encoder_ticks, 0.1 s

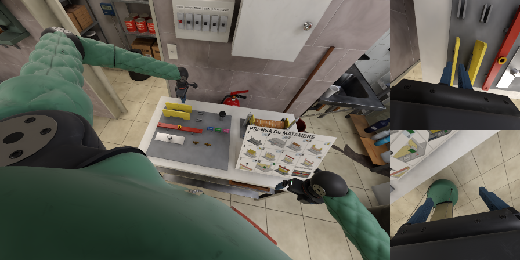R joints -5 55 -26 138 44 -97 51, 411 -303 162, 0 0 -100, 0 -100 0, 110. L joints 79 62 -111 99 79 -60 -36, 703 445 130, 0 -1 -100, -98 -22 0, 16. Torso joints 931. Base. Head 29 57. Camera 121 35 856, 47 26 -84, 48 -88 0
1987,2677,1753,3616,2552,944,2633,110,2944,2753,788,3177,2943,1360,1637,16,931,0,0,2048,2373,2700

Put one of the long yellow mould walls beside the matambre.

1988,2677,1754,3617,2553,942,2634,110,2939,2777,786,3170,2944,1366,1651,16,930,0,0,2048,2373,2700
